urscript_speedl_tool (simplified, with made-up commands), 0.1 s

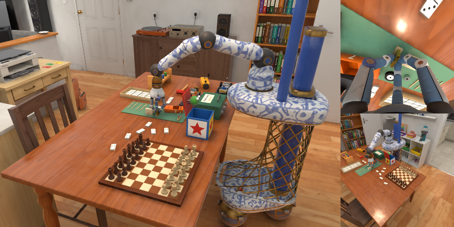R -81 718 1443, -1 100 0, -94 -1 35, 5, tips 0 -15 147, 8 5 145, -5 4 146. Base. Camera 760, 0 46 89, 100 0 0

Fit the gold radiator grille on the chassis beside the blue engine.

speedl(in_tool([0.001, 0.000, -0.022, 0.00, 0.00, 0.00]), a=5)
rq_move(255)
set_thumb([0.000, 0.010, -0.006])
set_index([0.000, 0.000, 0.000])
set_middle([0.000, 0.000, 0.000])
set_base([0.000, 0.000, 0.00])
